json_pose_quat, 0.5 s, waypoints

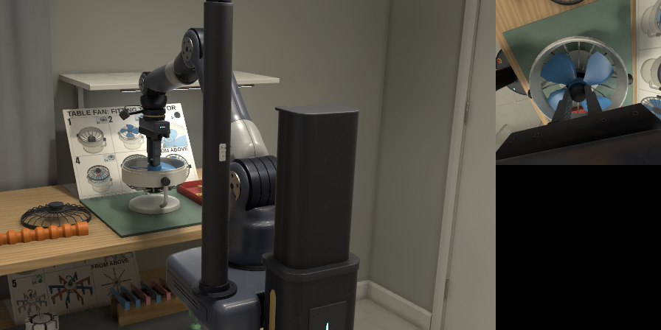R 618 34 996, 0 1 -100, 99 10 0, 26. Base. Camera -1064 634 1416, 85 -46 -24, -47 -88 3
{"arm": {"position": [0.618, 0.034, 0.996], "rotation": [0.003, -0.671, -0.742, -0.001], "gripper": 0.026}, "base": [0.000, 0.000, 0.000]}

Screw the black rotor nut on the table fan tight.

{"arm": {"position": [0.619, 0.032, 0.995], "rotation": [0.001, -0.956, -0.292, 0.004], "gripper": 0.000}}
